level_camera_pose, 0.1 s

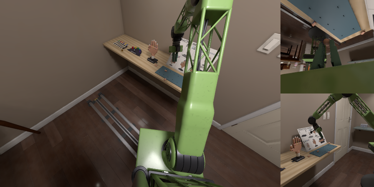R 323 552 752, 6 87 -49, 96 9 27, 16. Base. Camera 725, 0 82 58, 100 0 0
R581638438506587451596509527016 B500500500

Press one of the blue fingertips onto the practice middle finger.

R577629444501593463593513535000
